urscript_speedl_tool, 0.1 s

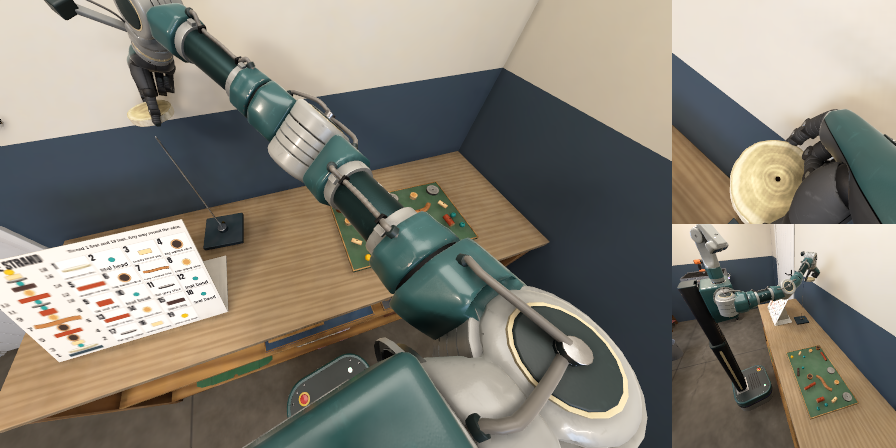R -416 266 502, -30 93 -22, -60 0 80, 58, tips 16 -3 124, 15 95 125, 6 45 63, -10 43 56, -22 42 50. Base. Head -28 55. Camera 687, 0 82 57, 100 0 0

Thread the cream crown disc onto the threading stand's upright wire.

speedl(in_tool([0.012, -0.045, 0.012, 0.00, 0.00, 0.00]), a=5)
rq_move(141)
set_thumb([0.000, 0.000, 0.000])
set_index([0.000, 0.000, 0.000])
set_middle([0.000, 0.000, 0.000])
set_ring([0.000, 0.000, 0.000])
set_little([0.000, 0.000, 0.000])
set_base([0.000, 0.000, 0.00])
set_head([0.00, 0.00])
